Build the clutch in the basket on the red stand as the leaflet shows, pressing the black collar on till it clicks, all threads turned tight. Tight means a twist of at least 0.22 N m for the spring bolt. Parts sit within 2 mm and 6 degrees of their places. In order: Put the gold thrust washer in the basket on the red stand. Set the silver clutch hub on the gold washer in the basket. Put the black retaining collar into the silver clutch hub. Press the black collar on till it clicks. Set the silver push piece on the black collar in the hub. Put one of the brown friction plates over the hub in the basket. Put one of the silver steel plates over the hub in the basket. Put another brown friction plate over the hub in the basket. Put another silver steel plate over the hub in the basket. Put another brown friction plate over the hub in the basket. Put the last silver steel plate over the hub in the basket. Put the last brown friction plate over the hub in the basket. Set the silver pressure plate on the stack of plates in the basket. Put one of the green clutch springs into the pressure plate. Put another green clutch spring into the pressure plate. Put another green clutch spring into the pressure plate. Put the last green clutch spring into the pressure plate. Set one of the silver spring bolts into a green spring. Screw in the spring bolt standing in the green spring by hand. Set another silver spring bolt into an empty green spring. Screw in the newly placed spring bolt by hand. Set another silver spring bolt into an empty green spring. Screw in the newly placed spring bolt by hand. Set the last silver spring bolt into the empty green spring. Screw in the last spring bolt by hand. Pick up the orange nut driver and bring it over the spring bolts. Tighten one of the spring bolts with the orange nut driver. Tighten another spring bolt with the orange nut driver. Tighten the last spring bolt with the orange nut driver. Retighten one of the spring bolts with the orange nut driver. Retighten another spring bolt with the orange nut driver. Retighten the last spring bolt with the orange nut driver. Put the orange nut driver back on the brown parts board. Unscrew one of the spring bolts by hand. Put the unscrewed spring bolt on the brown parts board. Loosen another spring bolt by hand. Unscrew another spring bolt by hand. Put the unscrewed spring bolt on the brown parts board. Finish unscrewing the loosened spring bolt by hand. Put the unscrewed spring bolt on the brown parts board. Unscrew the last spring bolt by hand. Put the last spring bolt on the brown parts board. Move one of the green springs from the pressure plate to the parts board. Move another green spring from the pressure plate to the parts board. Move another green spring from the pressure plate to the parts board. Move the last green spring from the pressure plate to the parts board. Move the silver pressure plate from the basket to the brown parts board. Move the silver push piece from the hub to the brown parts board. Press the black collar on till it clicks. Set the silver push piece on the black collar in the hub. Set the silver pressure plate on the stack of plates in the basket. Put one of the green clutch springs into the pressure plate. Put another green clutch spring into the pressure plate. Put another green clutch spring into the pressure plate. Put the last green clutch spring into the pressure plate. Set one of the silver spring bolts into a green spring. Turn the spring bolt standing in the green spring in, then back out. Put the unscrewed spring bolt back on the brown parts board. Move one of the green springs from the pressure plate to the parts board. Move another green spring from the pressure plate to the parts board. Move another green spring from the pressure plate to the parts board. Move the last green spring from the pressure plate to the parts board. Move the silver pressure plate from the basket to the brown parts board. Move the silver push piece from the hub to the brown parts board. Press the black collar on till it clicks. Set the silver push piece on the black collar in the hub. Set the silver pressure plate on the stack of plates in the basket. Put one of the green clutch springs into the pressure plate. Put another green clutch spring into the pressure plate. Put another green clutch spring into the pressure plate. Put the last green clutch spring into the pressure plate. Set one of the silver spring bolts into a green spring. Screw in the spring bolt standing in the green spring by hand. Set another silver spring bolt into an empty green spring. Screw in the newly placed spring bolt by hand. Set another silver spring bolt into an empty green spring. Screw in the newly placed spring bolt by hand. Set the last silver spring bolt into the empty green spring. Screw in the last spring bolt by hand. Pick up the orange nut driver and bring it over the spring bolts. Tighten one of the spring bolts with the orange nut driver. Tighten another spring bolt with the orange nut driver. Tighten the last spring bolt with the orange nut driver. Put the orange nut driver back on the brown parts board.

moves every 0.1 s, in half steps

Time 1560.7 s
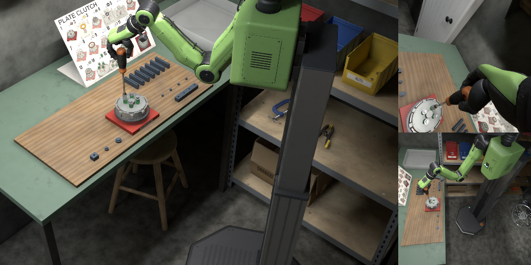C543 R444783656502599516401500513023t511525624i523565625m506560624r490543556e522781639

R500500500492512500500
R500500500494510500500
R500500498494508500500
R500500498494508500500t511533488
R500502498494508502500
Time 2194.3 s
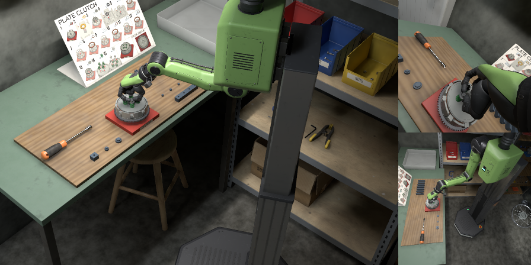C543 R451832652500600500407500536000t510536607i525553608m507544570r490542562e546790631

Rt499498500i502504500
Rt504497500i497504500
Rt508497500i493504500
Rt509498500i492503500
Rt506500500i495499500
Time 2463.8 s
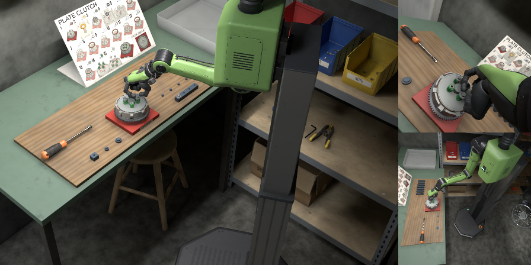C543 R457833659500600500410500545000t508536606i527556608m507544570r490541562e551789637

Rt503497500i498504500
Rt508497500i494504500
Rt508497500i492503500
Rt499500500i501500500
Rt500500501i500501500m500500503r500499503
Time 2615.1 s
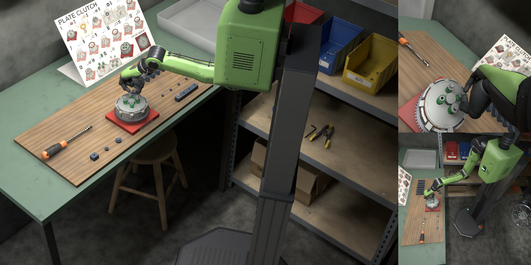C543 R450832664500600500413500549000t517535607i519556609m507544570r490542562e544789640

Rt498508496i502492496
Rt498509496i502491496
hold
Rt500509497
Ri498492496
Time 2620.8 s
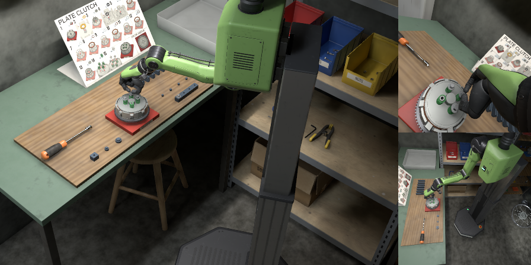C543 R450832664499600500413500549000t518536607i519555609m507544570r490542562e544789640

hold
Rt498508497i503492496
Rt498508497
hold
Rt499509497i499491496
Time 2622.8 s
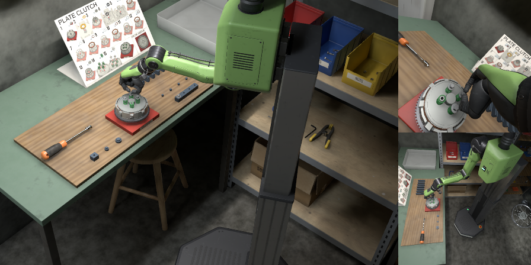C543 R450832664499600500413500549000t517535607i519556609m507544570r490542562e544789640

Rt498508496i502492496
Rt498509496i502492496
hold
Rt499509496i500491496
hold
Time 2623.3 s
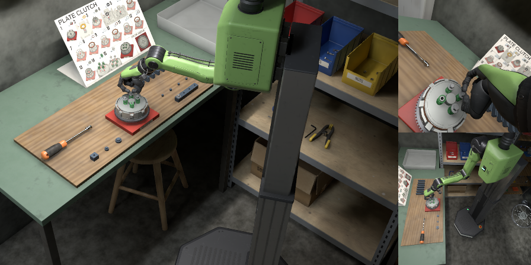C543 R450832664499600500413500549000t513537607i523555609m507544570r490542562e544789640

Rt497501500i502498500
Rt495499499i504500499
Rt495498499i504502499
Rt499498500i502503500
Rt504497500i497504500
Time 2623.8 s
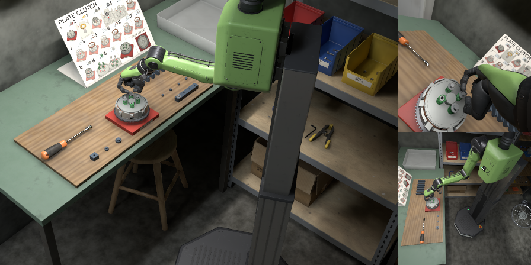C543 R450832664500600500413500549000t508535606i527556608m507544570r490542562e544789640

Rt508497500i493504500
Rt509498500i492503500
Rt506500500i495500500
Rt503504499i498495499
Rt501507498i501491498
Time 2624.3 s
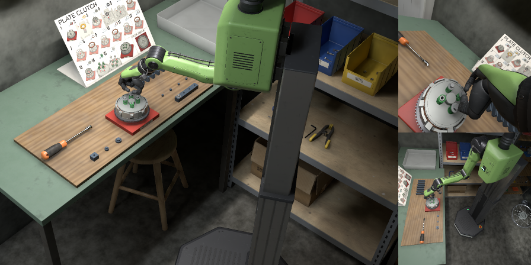C543 R450832664500600500413500549002t518534606i519558608m507544570r490542562e544789640

Rt500508497i501491497
Rt499507498
hold
Rt498507497i502492496
Rt498508497
Ri503492496
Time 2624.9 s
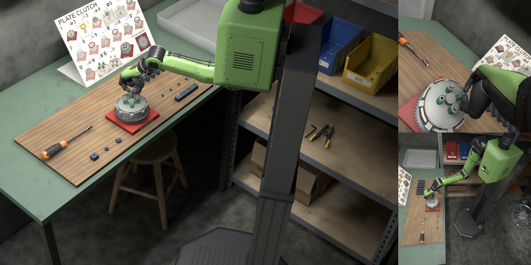C543 R450832664500600500413500549000t516536607i519556609m507544570r490542562e544789640

Rt499508496
Rt499509496i501492496
Ri499492496
hold
Rt496500500i503499500
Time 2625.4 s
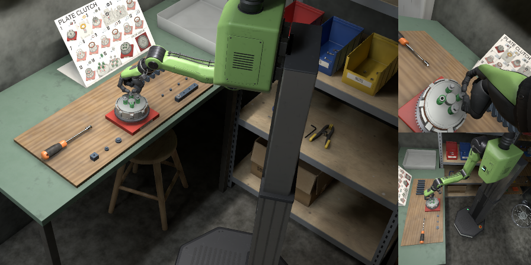C543 R450832664500600500413500549000t513537607i524554609m507544570r490542562e544789640

Rt495498499i504502499
hold
Rt501497500i499504500
Rt506497500i494504500
Rt509497500i491504500
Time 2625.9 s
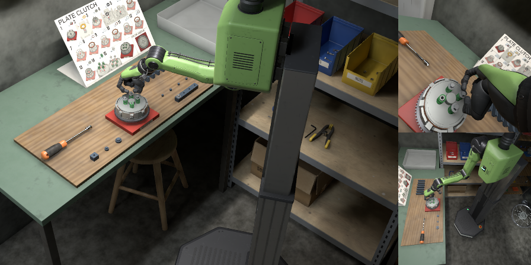C543 R450832664500600500413500549002t511534606i525558608m507544570r490542562e544789640

Rt507499500i493501500
Rt504502499i497497499
Rt502506498i500492498
Rt501508498i501490498
Rt499507498i501492498
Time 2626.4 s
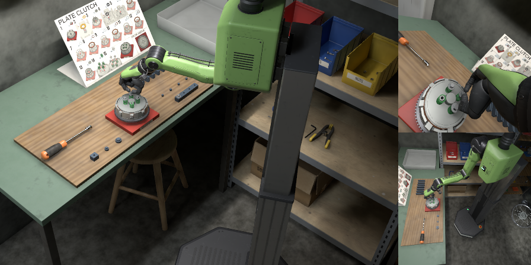C543 R450832664500600500413500549000t518535606i519556608m507544570r490542562e544789640

hold
Ri502493496
Rt498508497
Ri502492496
Rt498509496i502492496
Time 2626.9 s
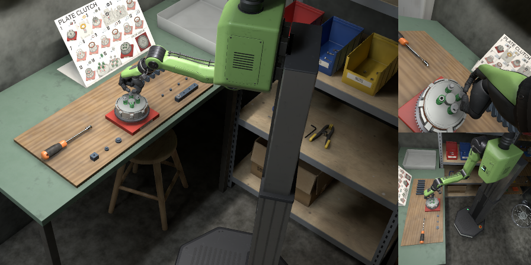C543 R450832664499600500413500549000t515536607i520555609m507544570r490542562e544789640

hold
Rt500509496i501492496
Ri499491496
Rt497501500i502498500
Rt496498500i503501500
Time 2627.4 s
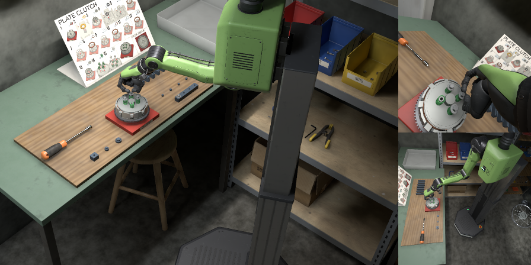C543 R450832664499600500413500549000t511538607i524553609m507544570r490542562e544789640

Rt496497500i503503500
Rt500496500i501504500
Rt505497500i496504500
Rt509497500i493504500
Rt509498500i492503500
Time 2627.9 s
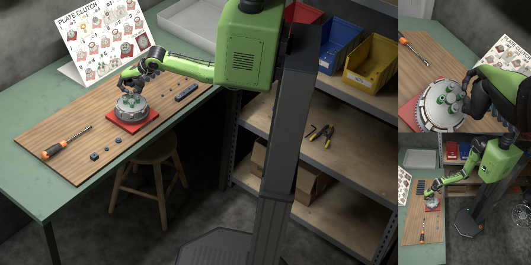C543 R450832664500600500413500549002t513534607i523559609m507544570r490542562e544789640

Rt506500499i496499499
Rt502504498i499494498
Rt501508497i501490497
Rt499508498i501491497
hold
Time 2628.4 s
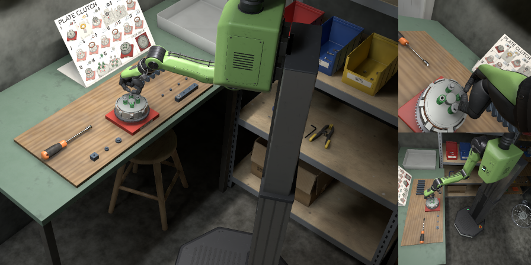C543 R450832664500600500413500549000t518535606i519555608m507544570r490542562e544789640

Rt498507498
Rt498507497i502493497
Rt498508497
Rt498508497i502492497
Ri502492496
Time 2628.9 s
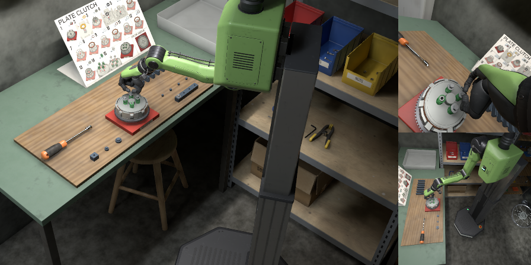C543 R450832664499600500413500549000t515536607i521555609m507544570r490542562e544789640

Rt499509496
Ri500492496
Rt501507497
Rt499504498i500496497
Rt496500499i503500499
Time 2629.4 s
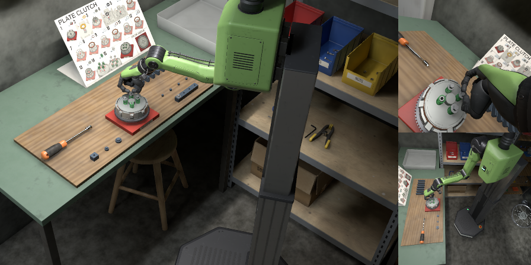C543 R450832664500600500413500549000t512537607i525554608m507544570r490542562e544789640

Rt494498499i503502499
Rt497497500i501503500
Rt502497500i497505500
Rt507497500i494504500
Rt508498500i493503500
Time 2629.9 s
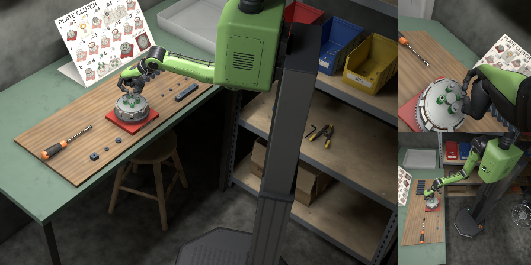C543 R450832664500600500413500549003t513533606i522559608m507544570r490542562e544789640

Rt499500500i501500500
Rt500499500i500501500m500500502r500499502
Rt502499500i497503500m499500504r500499504
Rt505500500i496502500
Ri497500500
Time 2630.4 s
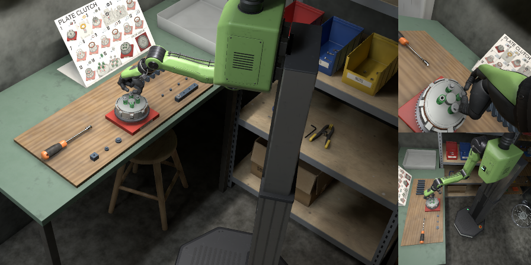C543 R450832664500600500413500549005t517533606i519562608m506544574r490541566e544789640

hold
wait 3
R498500498t500499500i500501500
R498500496498502500500
R498502496494508502500
R500502498490514507500
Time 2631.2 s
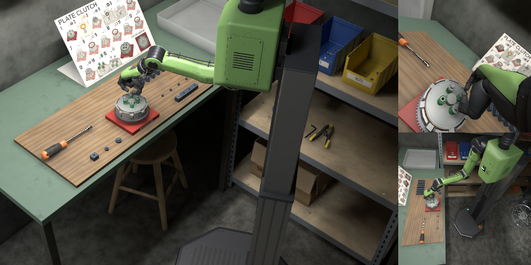C543 R450832663499600498414500550005t518532606i518562608m506544574r490541566e544789640

R502500500488518507500
R502500502488518507500
R500500502490516507500
R500500500490516509500
R500500500490516509500
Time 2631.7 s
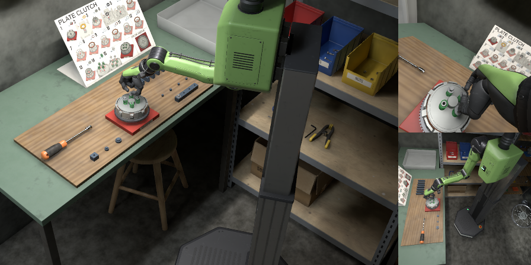C543 R450832663492599489422500563005t518532606i518562608m506544574r490541566e546789640

R502500500489518511500
R502500500489516511500
R502500500491516511500
R500500502492512508500
R502500502494508506500
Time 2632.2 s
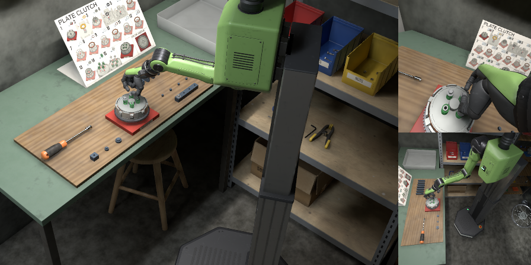C543 R450832663481597482432500573005t518532606i518562608m506544574r490541566e549789640

R500500500496504502500
hold
R500500500500500500500
hold
Rt500505500i500495500
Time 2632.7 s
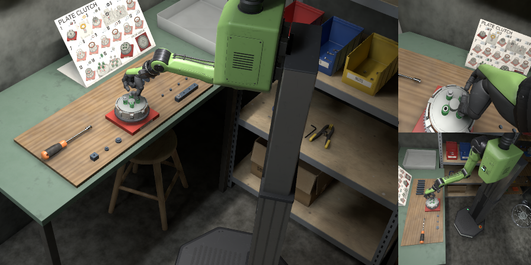C543 R450832663479596482433500574005t518532606i518562608m506544574r490541566e549789641

hold
Rt500502500i500495500
Rt500498500i501495500
Ri500499499
Rt500501498i500498498m500500499r500500499
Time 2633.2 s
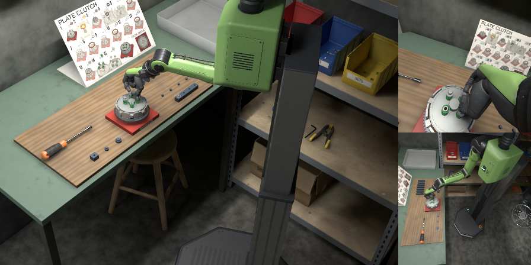C543 R450832663479596482433500574002t518533607i519556608m506544574r490541566e550789641

Rt500504498i500498498m500500497r500500497
R500500498i500497498
Rm500500497r500500497
Rt501504498i501495498m500500497r500500497
Rt501503499i501496499m500500497
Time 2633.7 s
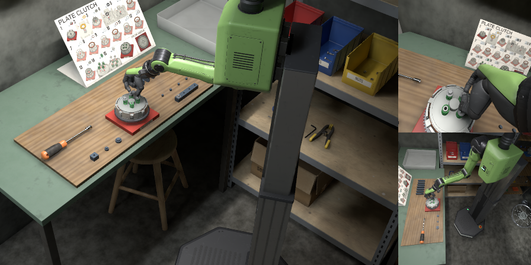C543 R450832663479596482433500574001t518534606i519556607m506544570r490541561e550789641

Rt500502499i500497499m500500497r500500497
Rm500500497r500501498
R498500498502496498500t500503499
R498500498506492494500t500502499
R498500500508490492500
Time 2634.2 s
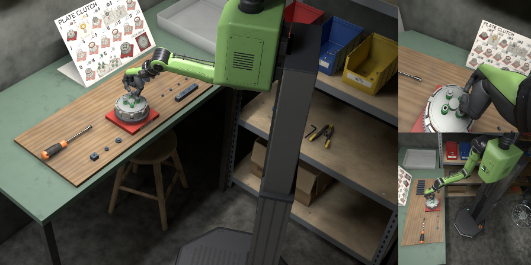C543 R450832663483597483431500572001t517534606i519556608m506544566r490542559e549789640

R498500500508490492500t501503499i501496498
R498500498508490494500t500502499i500497499
R498500498508488494500
R498502498508488494500m500500501
R498502498508488494500t500503499i501497498
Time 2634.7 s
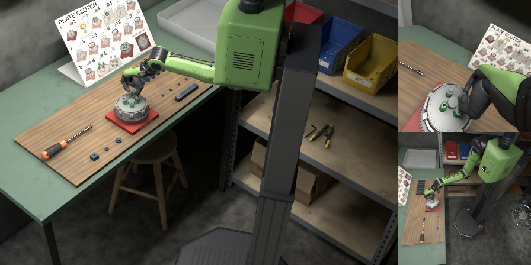C543 R450832663490599488424500565001t518534606i519556608m506544567r490542559e547789640

R500502498508488494500i501496498m500500499
R500502498508488494500t500504498r500501499
R500502498508488494500i501495497m500501497r500501498
R500502498508488494500t501505498i501494497r500501498
R500502500508488496500m500501498r500501498
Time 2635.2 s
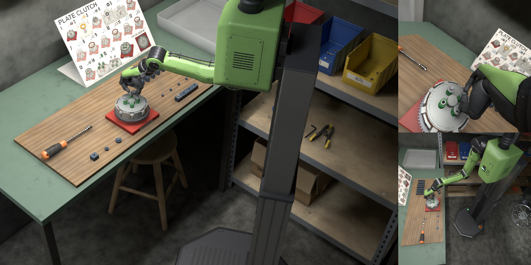C543 R450832663496600494417500556001t518534606i519556608m506545564r490543557e545789640

R500502500508488496500
R500502498508488496500
R500502498506490496500
R500502498506490496500
hold
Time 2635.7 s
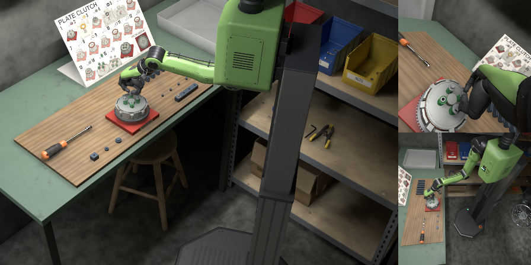C543 R450832663500600500412500548001t518534606i519556608m506545563r490543556e544789639

R500502500502496498500
hold
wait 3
R500500500
R502496500
R500494500500500502500
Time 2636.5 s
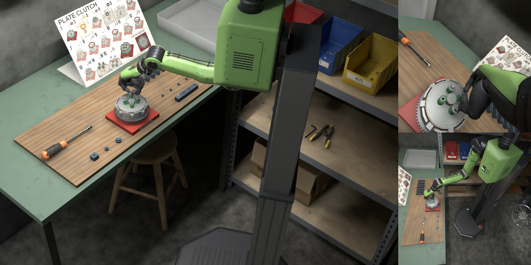C543 R450832663500600500412500547001t518535606i519556608m506545563r490543556e544789639

R500494500
hold
hold
R500496500t500504498i501495497
Ri501496498
Ri501496497
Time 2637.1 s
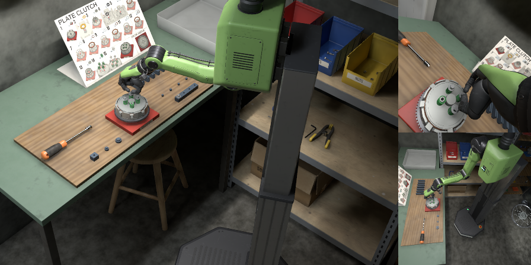C543 R450831663499600500412499547001t518534607i519555607m506545563r490543556e544789640

Ri500497499
Rt500503499i500498500
Rt499501501i499500502m500498511r500497510
Rt500503502i500499502
Rt500503501i500499501
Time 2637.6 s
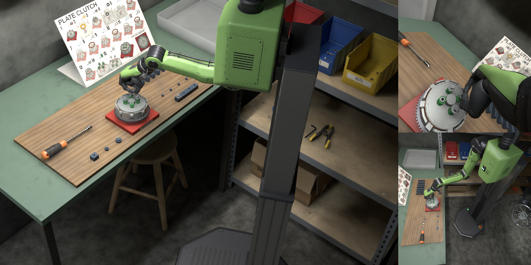C543 R450831663499600500412499547000t517539606i519552608m506543571r490540564e544789640

Rt500504500
Rt500502499i500497499
Rt500502498i500497498m500500498r500500498
Rm500500497r500500497
Ri501497498m500500497
Rm500500497r500500497
Rr500501498
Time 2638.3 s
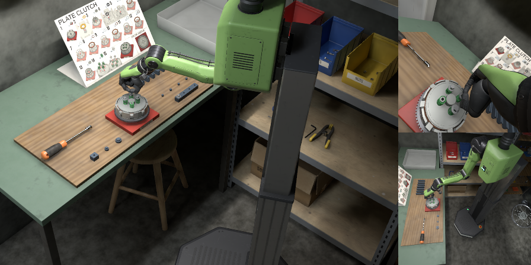C543 R450831663499600500412499547000t517540606i520551608m506543570r490541562e544789640

Rr500501498
Rt501501499i500499499
Rt500496500i499505500m500500502r500499502
Rt500492500i498510500m500500505r500499505
Rt500492501i498510500
Rm500500502
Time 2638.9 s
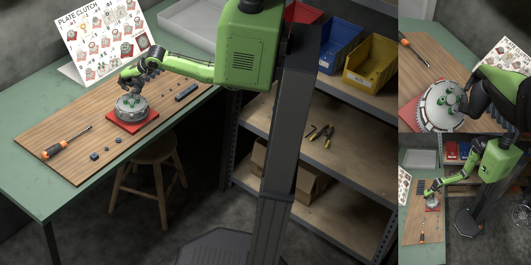C543 R450831663499600500412499547005t517532606i518561607m506543574r490540566e544789640

Rm500501501
Ri500501500
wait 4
R502502502
R502506502500502498500
R502506504
R500504502
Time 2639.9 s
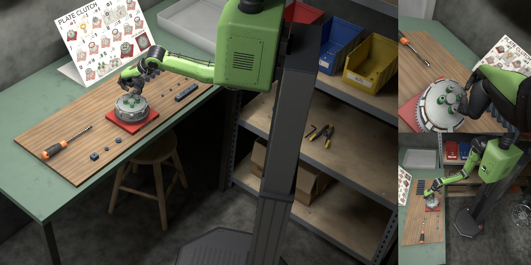C543 R450832664500600500412500548007t518531607i518563608m507544574r490540566e544789640

hold
hold
hold
Rt500505499i500495500
hold
Rt500505500i501495500
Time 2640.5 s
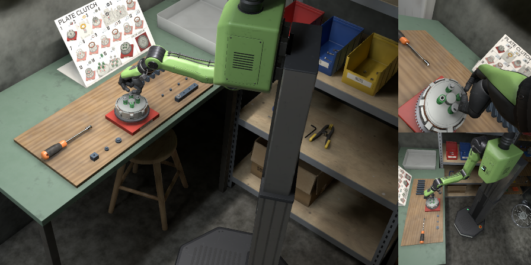C543 R450832664500600500412500548001t518535606i518558608m507544574r490540566e544789640

Rt500502500i501495500
Rt500497500i501495500
R500500500t500498499i500499499
Rt500501498i500498498m500500499r500500499
Rt500503498i500498498m500500497r500500497
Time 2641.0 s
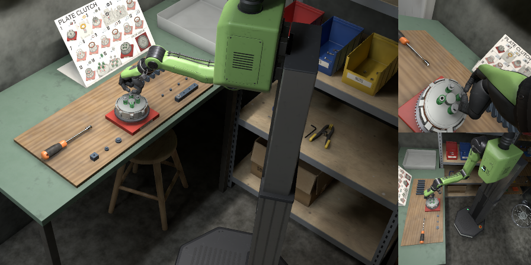C543 R450832664500600500412500548001t517534606i519556607m507544574r490540565e544789640

Rt500503499i500497499
Rt501504499i501496498m500500497r500500497
Ri501495498m500500497r500500497
Rt501505498i501494497m500500497
Rm500500497r500500497
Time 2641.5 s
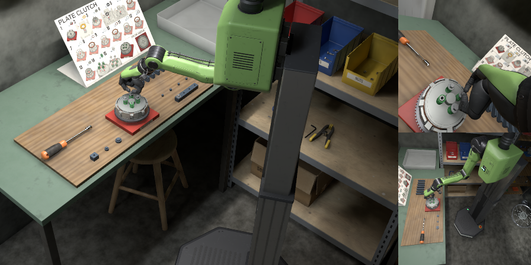C543 R450832664500600500412500548000t518535606i519556608m507544569r490540561e544789640

Rm500500497r500501497
Rm500500497
hold
Rm500500497r500501498
hold
hold
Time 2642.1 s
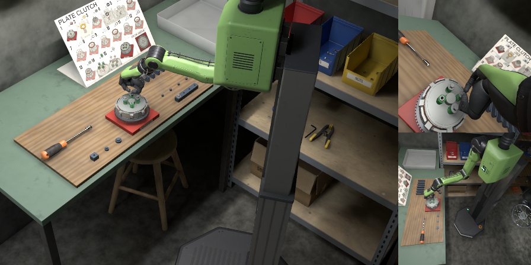C543 R450832664500600500412500548000t518535606i519556608m507544564r490542556e544789640

Rm500501499r500501499
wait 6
Ri501496498m500500501r500500501
Rt500499500i500503500m500500502r500499502
Rt500498500i500505500m500500503
Rr500499502
Rt501498500m500500502r500500502
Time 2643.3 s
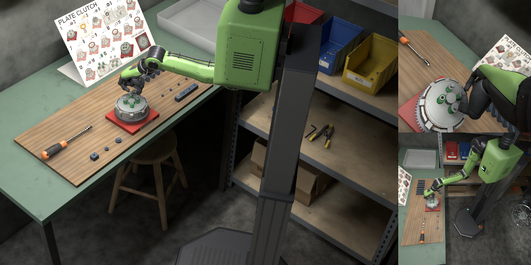C543 R450832664500600500412500548005t518533606i519561608m507545566r490542558e544789640

Ri499501500m500500502r500500502
hold
Rt501502499i500497499m500500502r500500501
Rt500505499i501493499r500500501
Rt500508498i501490498
Rt499507498i502491497r500500501
